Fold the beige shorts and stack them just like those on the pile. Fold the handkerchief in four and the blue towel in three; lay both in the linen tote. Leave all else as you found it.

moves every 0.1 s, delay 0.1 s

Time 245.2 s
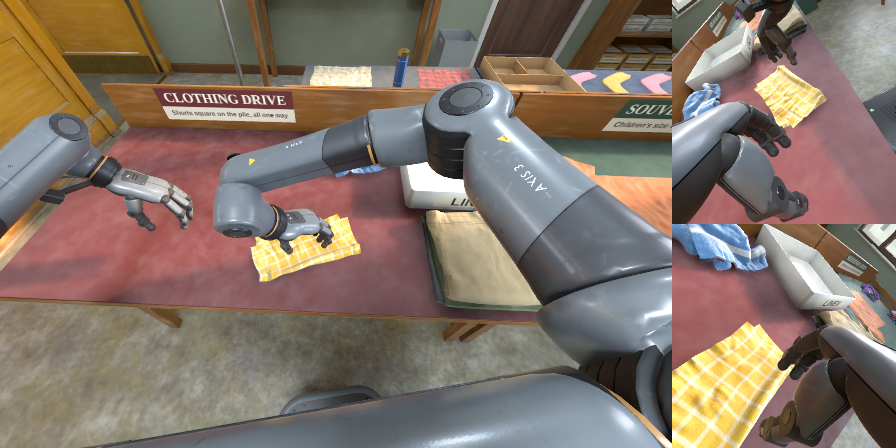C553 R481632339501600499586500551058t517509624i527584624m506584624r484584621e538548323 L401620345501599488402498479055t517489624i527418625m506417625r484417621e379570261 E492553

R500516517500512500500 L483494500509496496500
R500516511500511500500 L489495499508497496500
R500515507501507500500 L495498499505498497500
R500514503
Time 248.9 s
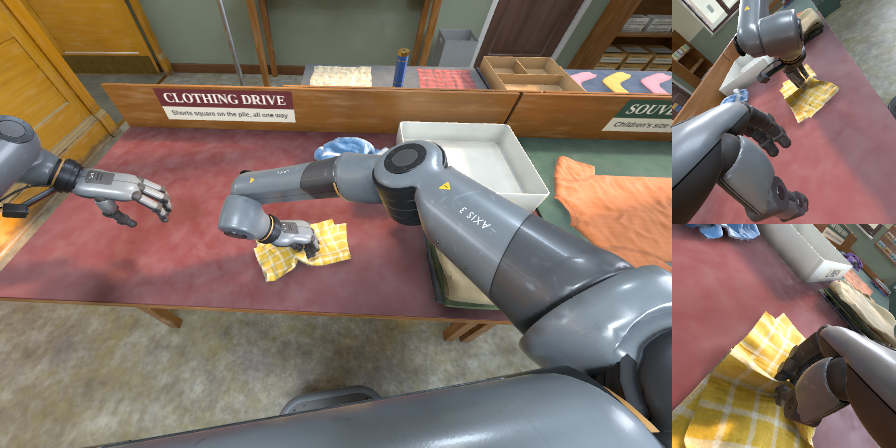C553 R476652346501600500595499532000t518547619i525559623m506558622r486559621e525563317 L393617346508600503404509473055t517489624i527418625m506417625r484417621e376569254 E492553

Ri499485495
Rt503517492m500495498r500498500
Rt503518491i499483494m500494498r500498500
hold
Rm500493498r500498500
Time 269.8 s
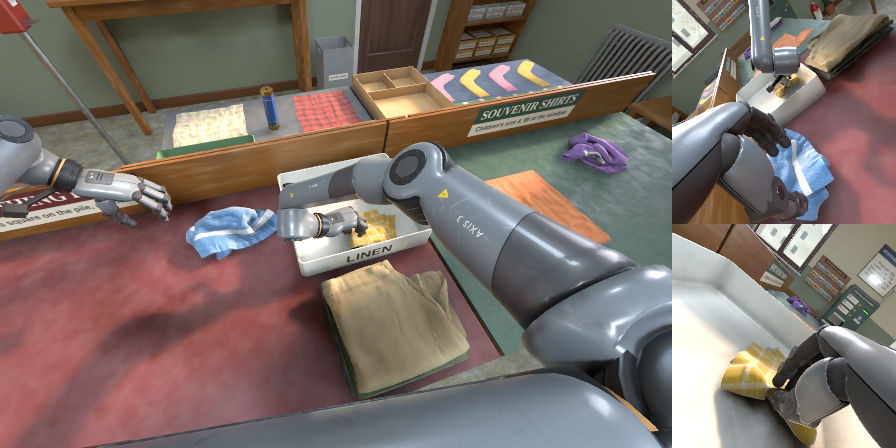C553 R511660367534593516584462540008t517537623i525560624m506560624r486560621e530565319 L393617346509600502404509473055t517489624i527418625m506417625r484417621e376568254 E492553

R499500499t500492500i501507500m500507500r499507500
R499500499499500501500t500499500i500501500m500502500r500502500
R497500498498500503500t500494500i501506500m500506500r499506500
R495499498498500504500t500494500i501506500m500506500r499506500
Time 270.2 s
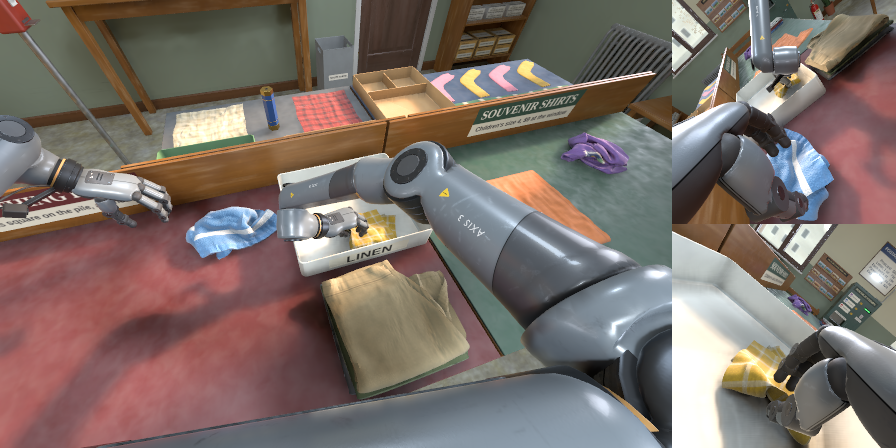C553 R510660366533593516584464540023t517527623i525566625m506566624r486566621e530565319 L393617346509600502404509473055t517489624i527418625m506417625r484417621e376568254 E492553

R493498498498500505500
R491498497498500505500
R490499496498500505500
R490499496498500505500
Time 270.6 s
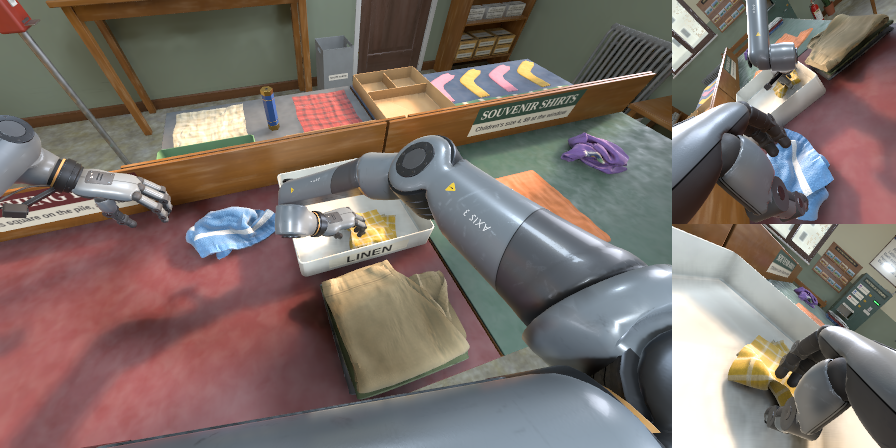C553 R507660365526596513586471541034t517521623i526572625m506572624r485572621e532563320 L393617346509600502404509473055t517489624i527418625m506417625r484417621e376568254 E492553

R491498497498500505500
R493497497497500504500
R495495498498499504500
R497491499499499503500
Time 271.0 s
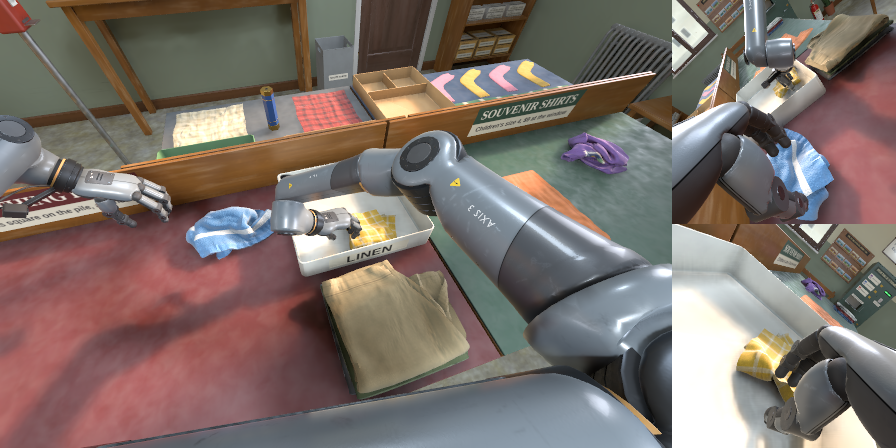C553 R503659363520598509588478542035t517521623i526572625m506572624r485572621e533562320 L393617346509600502404509473055t517489624i527418625m506417625r484417621e376568254 E492553

R498486499498499503500
R498482500498498503500
R498479500499498503500
R497477500499498502500t500499500i500501500m500501500r500501500
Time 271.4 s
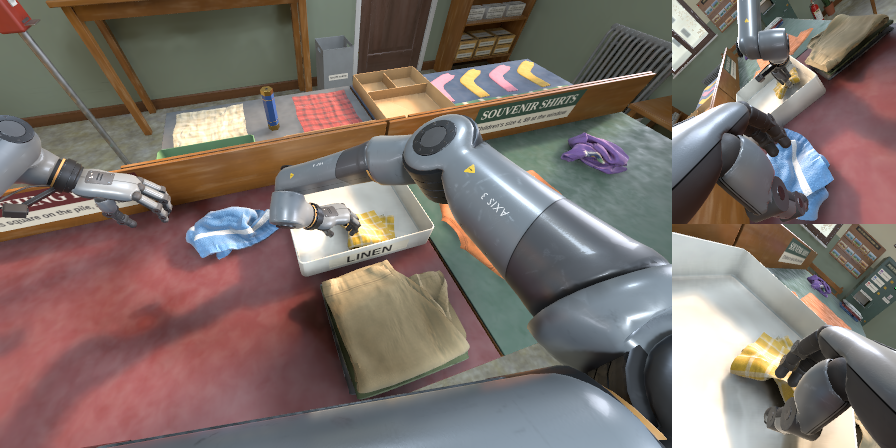C553 R501654363515599507588484545035t517521623i526572625m506572624r485572621e536556322 L393617346509600502404509473055t517489624i527418625m506417625r484417621e376568254 E492553

R496474500499497502500
R494471501499495501500
R493467501499494501500
R493465500499494501500
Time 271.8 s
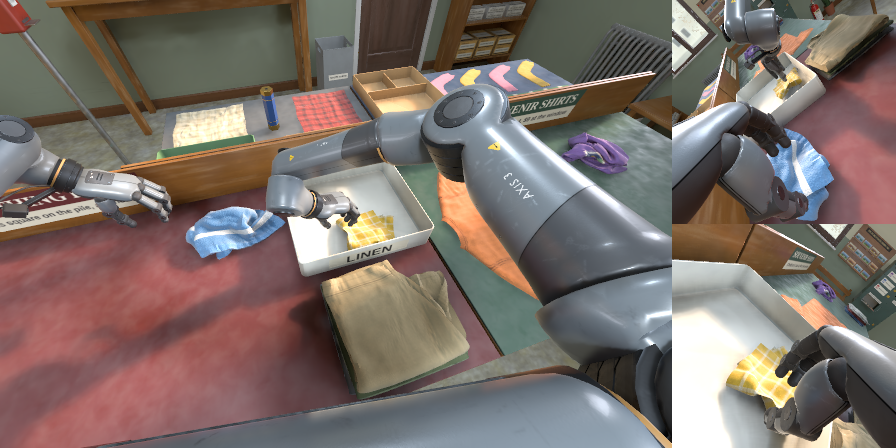C553 R499643363511599507586487549036t517521623i526573625m506573624r485573621e540548323 L393617346509600502404509473055t517489624i527418625m506417625r484417621e376568254 E492553

R494466500499494501500
R494471500499494501500
R496482500
hold
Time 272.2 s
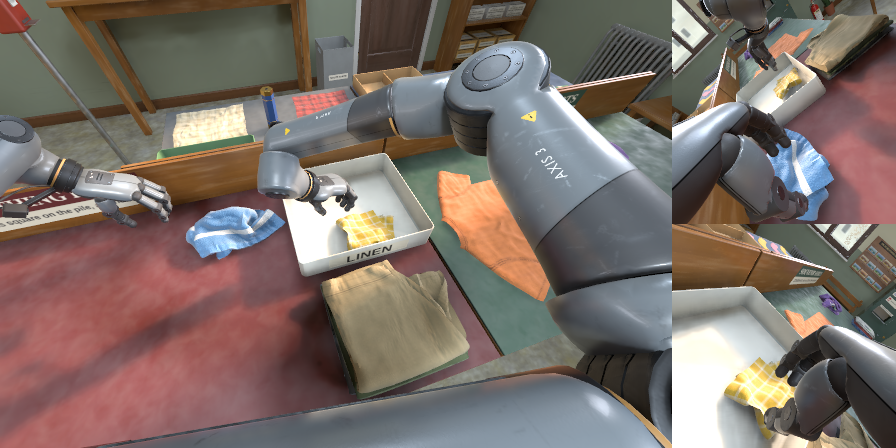C553 R496628364509599507581489557037t517520623i526573625m506573624r485573621e544538323 L393617346509600502404509473055t517489624i527418625m506417625r484417621e376568254 E492553

hold
hold
hold
R495499501499494500500t500499500i500501500m500501500r500501500 L502502498501494498500
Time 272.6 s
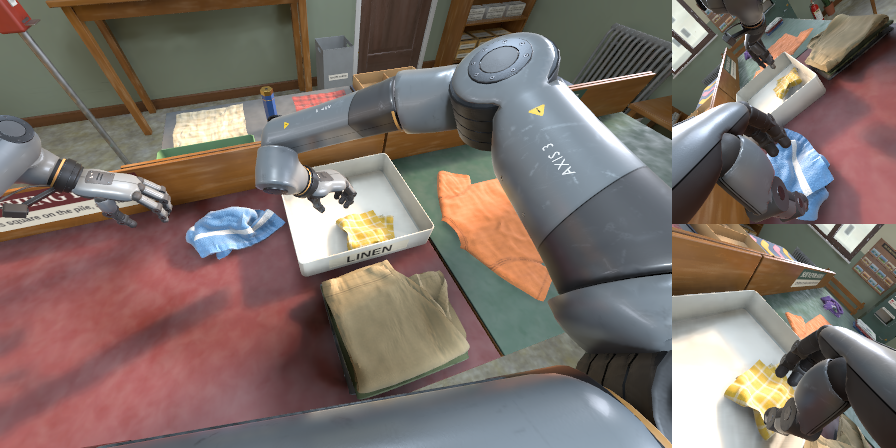C553 R496627364509599506581489558037t517520623i526573625m506573624r485573621e544537323 L393617346509600502404509473055t517489624i527418625m506417625r484417621e376568254 E492553

R489498502499488500500t500498500m500502500r500502500 L505505497503487497500
R486498501499485501500i500501500 L506506496503485496500
R485498501499485501500t500498500i500502500 L505506495503485496500t500499500r500501500
R485497502500486501500r500501500 L506507496504485496500
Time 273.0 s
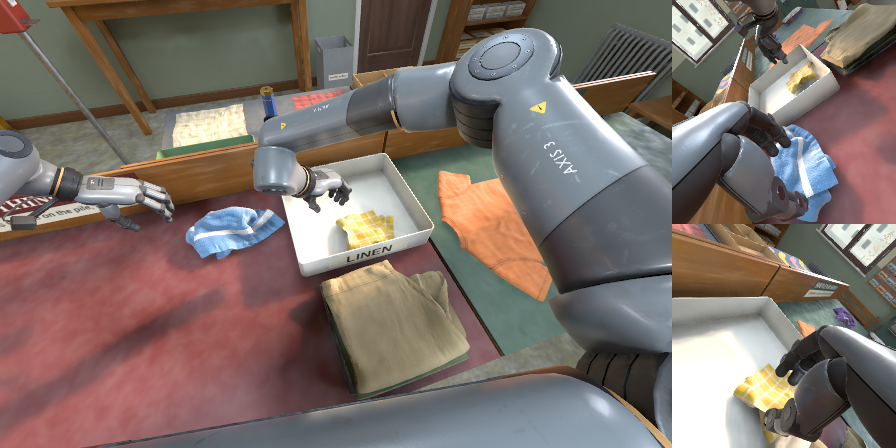C553 R492626364507600506572490569039t517519623i526574625m506575624r485575621e544535323 L395619345512599507410513459055t517489624i527418625m506417625r484417621e374568247 E492553

R484497503500486500500m500501500r500501500 L507508496504485496500
R483498503499485500500r500501500 L507508496503485496500
R482498503499485501500t500498500i500501500m500502500r500502500 L507508496503485496500t500499500i500501500
R482498502499486501500 L507509495504486496500m500501500e497489481
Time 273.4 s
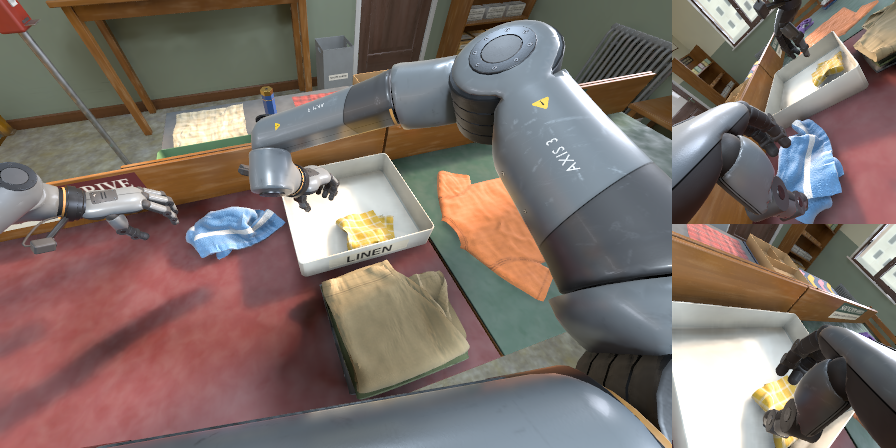C553 R485625366506600506555492583042t516518623i526576625m506576624r485576621e543534323 L398622344515598515422521441055t517489624i527418625m506417625r484417621e373567237 E492553

R483497502499486501500i500502500 L508509495504486497500e498489482
R483497503500486501500i500501500 L508509496503485496500e499491484
R484498503500486501500t500499500i500502500m500501500r500501500 L508509496503485496500
R484500503499485501500i500501500 L507510496503485497500
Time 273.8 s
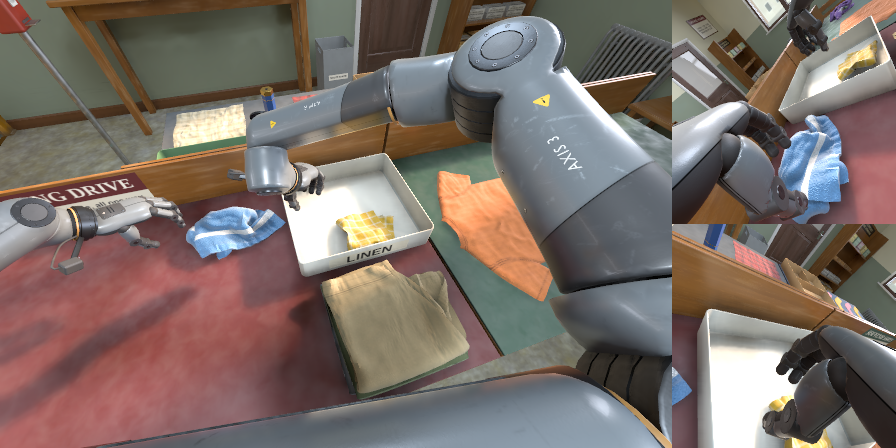C553 R477625367503600506536493593045t516516623i526577625m506577624r485577621e542533323 L401626342517596523439528426053t517488624i527419625m506418625r484417621e372563229 E492553

R485499503499486500500r500501500 L505510497503485497500
R488500502499489500500 L503509498504487498500e499486499
R490501502500491500500 L507507498504491499500e500500493
R491502502500492500500 L510506498503494499500e504526485
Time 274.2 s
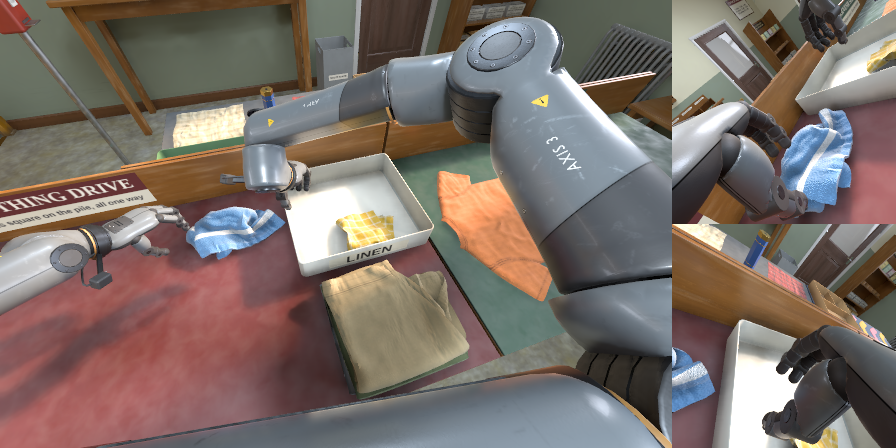C553 R470624368502600505516495599046t516516623i526578625m506578624r485578621e541533322 L403630341515594531457534416053t517488624i527419625m506418625r484417621e371556227 E492553

R490504501500490499500 L510508497504492499500e513556473
R488506502500488499500t500499500m500501500r500501500 L506511497505488499500
R486510501499487499500 L505513496505486500500
R485510502499487499500 L506513497505486501500
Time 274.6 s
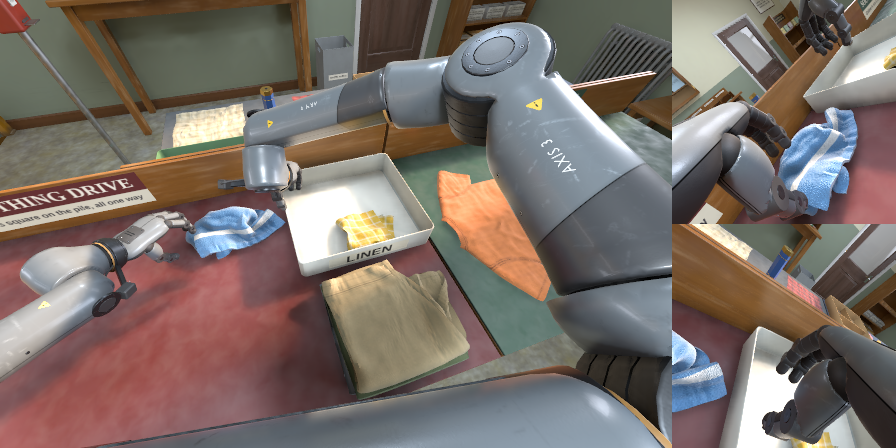C553 R466626369502600505501495600046t516516623i526578625m506578624r485579621e541535323 L407634340512592537469539414053t517488624i527419625m506418625r484417621e377576217 E492553

R486513503499487499500 L507515498504486500500
R487514503500487499500 L508515498504486500500
R487515502500487499500 L508515498505487500500
R487515502500487499500i500501500 L508515497505487500500
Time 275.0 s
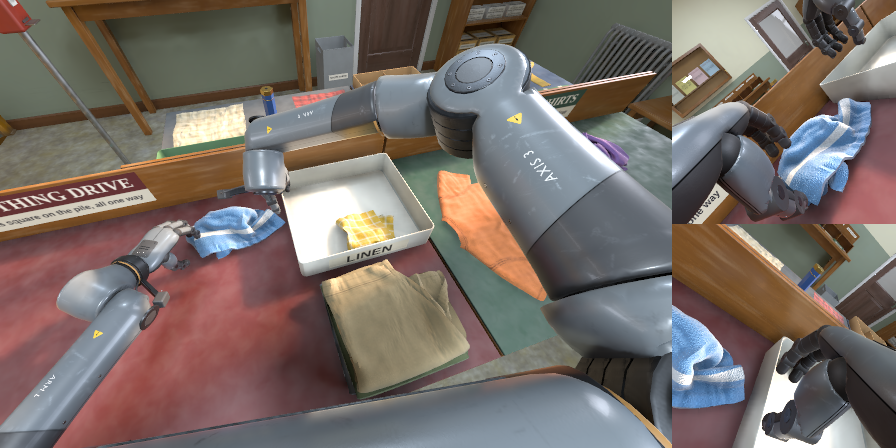C553 R460631370503600504481496598047t516515623i526578625m506579624r485579621e538539323 L409639339504589545488545412053t517488624i527419625m506418625r484417621e397602207 E492553

R487515502500487499500 L509514498505487500500
R488515502499487499500 L509514498504487500500
R488514502499487499500 L508514499504487500500
R489513503500487499500 L507513498505487500500
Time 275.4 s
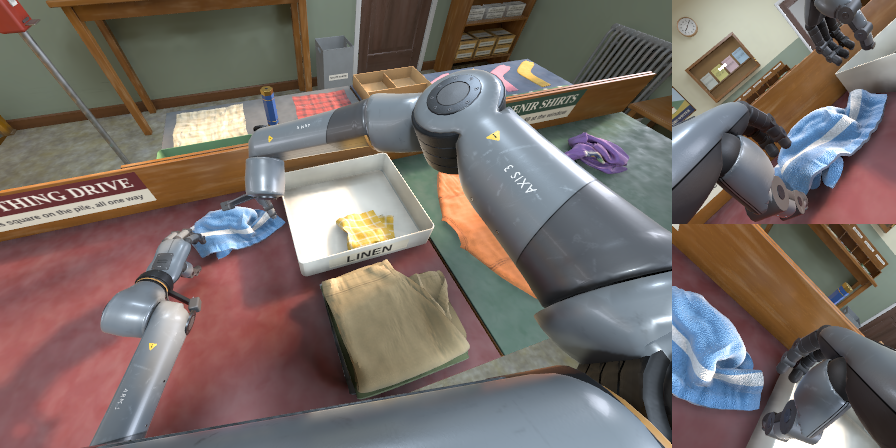C553 R454638371504600504462498592048t516515623i526579625m506579624r485579621e535546323 L412646338495586551505551414053t517488624i527419625m506418625r484417621e424616205 E492553

R489512502500487499500 L507512498505487500500
R490511501499487499500 L507511498504487500500e566501512
R493507501500491499500 L506508499503490500500e545497510
Le519498505
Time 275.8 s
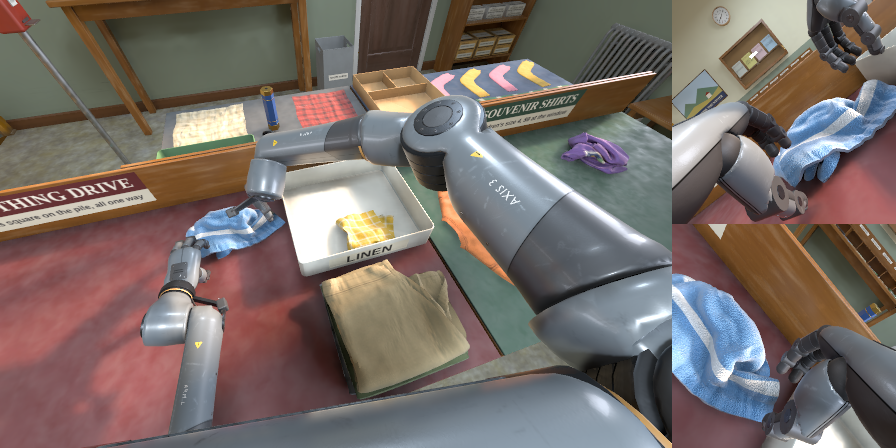C553 R449644371505600504444500583048t516515623i526579625m506579624r485579621e533552322 L414651338485582554522557420053t517488624i527419625m506418625r484417621e452620208 E492553

hold
R499500499
hold
hold
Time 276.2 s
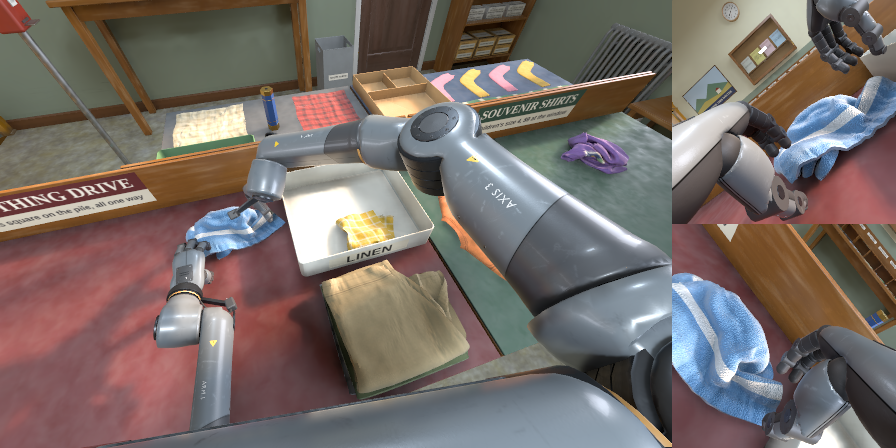C553 R448644372506600505442499581048t516515623i526579625m506579624r485579621e533553322 L415652338483582555525558422053t517488624i527419625m506418625r484417621e457620209 E492553

hold
L501499500
hold
hold
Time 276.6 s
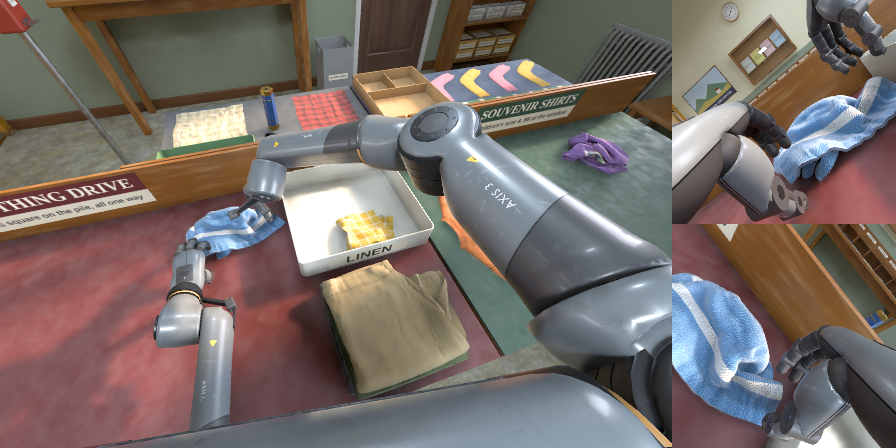C553 R448644372506600505442499582048t516515623i526579625m506579624r485579621e533553321 L415652338483582555525558422053t517488624i527419625m506418625r484417621e457620209 E492553

hold
L499502504501500500500t500501500i500499500m500499500
L498504508502500501500
L497505510502500501500
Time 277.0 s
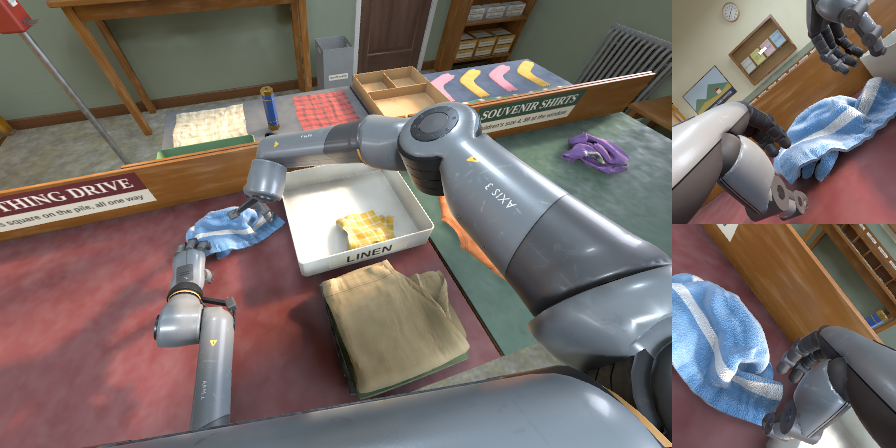C553 R448644372506600505442499582048t516515623i526579625m506579624r485579621e533553322 L415652338483581555525558422053t517488624i527419625m506418625r484417621e457620210 E492553

L496506510502500501500t500501500i500499500m500499500r500499500e498503510
L496506511503500501500t500501500i500499500e498503511
L496506510503500501500e500502511
L498503506e497502506
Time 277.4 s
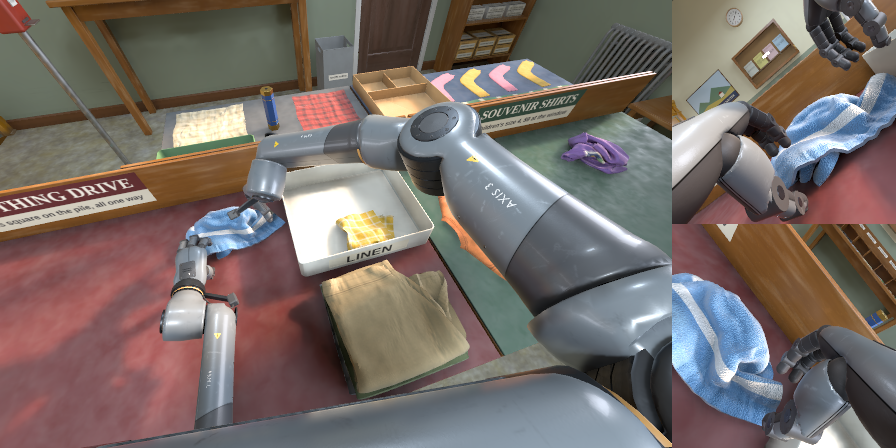C553 R448644372506600505442499582048t516515623i526579625m506579624r485579621e533553321 L414654343482579558524561425055t517489624i527418625m506417625r484417621e457621214 E492553

Le494501500
L500500500e492501498
Le491501497
Le491501497
